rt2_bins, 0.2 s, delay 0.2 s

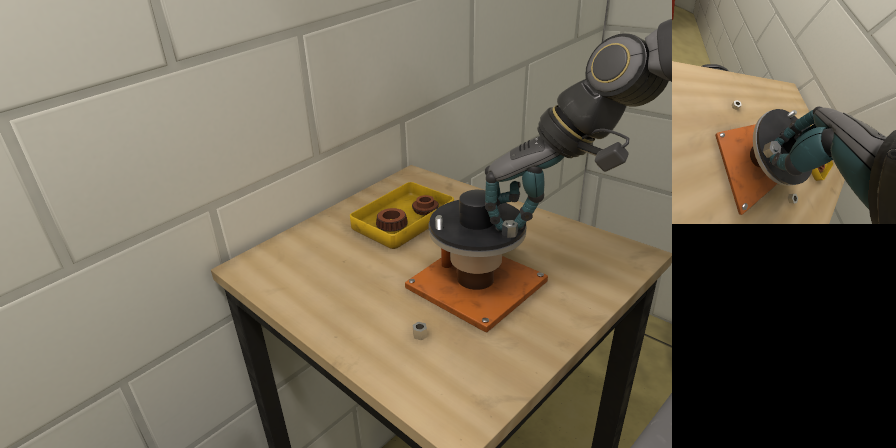R 399 37 126, 1 0 -100, 87 49 1, 2, tips 11 29 104, 17 50 106, 5 37 53. Base. Camera 67 562 504, 69 -52 -51, -65 -75 -12

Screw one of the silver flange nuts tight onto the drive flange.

0 128 128 128 128 127 128 255 130 128 128 128 127 127 128 128 128 128 128 128
